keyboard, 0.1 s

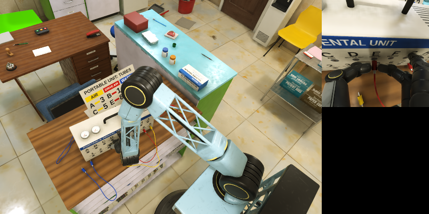R -134 1184 607, -26 67 70, 89 -11 43, 13, tips 0 -22 158, 30 96 176, 0 15 160, -30 95 176. Base. Camera 1303, 8 80 59, 100 -9 0

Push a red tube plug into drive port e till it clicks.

> d3 s4 i1 q1 x1
